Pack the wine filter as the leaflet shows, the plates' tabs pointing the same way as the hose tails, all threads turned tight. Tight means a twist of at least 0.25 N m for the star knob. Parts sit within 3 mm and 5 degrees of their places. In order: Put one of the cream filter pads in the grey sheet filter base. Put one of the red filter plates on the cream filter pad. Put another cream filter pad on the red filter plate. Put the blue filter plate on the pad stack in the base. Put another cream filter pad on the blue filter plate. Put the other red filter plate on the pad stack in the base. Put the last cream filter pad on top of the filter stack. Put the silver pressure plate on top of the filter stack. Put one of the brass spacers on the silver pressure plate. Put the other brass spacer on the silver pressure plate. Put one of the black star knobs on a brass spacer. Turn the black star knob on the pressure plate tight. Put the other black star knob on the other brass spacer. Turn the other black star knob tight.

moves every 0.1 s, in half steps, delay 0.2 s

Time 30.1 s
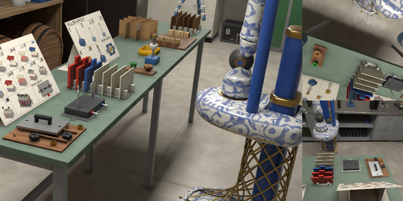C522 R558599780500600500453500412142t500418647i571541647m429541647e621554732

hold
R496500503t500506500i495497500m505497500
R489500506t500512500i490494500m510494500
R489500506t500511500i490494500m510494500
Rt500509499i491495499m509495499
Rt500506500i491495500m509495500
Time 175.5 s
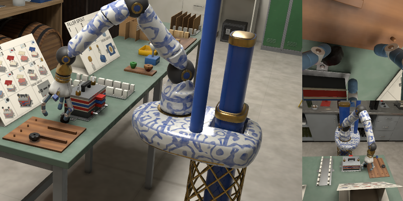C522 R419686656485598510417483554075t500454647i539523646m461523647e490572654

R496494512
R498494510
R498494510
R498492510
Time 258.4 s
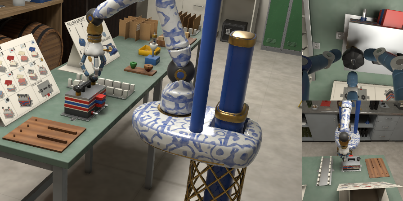C522 R448660707501600498452499412041t500472646i525514647m475514647e512558677

R500500500500394500500
R500506500500436500500
R500510500500478500500
R500508500
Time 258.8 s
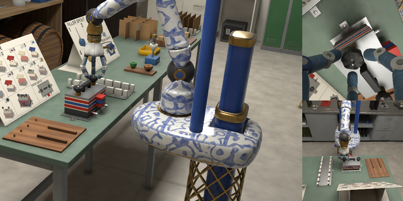C522 R448661707501600499521499402041t500472646i525514647m475514647e512558679

hold
hold
R500502500t500502501i497499500m503499500
R500506500500504500500t500504501i495497500m505498500
R502504500500516500500t500504500i495497500
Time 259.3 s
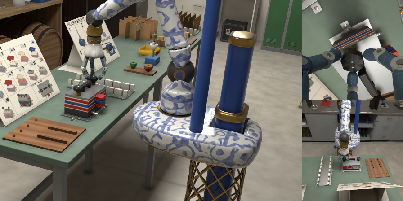C522 R448662707501600499523499403040t500472646i525514647m475514647e512559679

R502502500500530500500t500506500i495497500m500499500
R500500500500538500500t500502499i498499499m502499499
R500502500500538500500t500509496i488495494m512492494
R500504500500538500500t500516493i479489489m522486489
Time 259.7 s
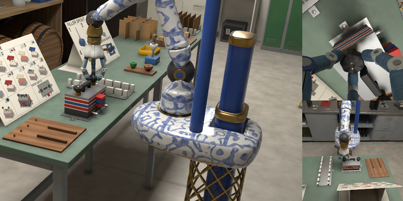C522 R449663707501600499507499400034t500476647i521511647m477514647e511559679

R500504500502544500500m520487489
R500502500502566500500i480490490m519487490
R500502500500592500500t500517492i478489488m521486488
R500502502500604500500t500519491i475488486m524484486
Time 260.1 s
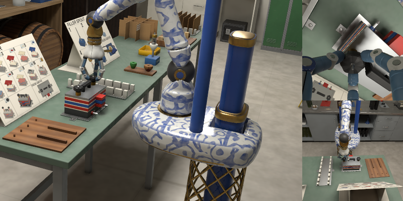C522 R449663707501600499473499404031t500477646i520511646m479513646e511559678

R500502502502604498500t500521490i473487484m526483484
R500502502502604498500t500520490
R500502502500606500500i473486484e492502484
R500502502500606500500
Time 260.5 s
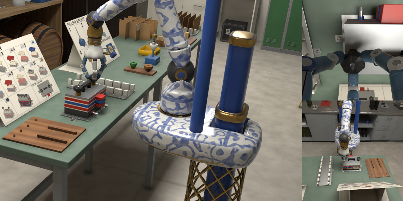C522 R449663707501600499413500451030t500477646i520511646m480513646e510559676

R500502502502606498500
R500502504502606498500
R502502504502604500500
R502500504502604500500
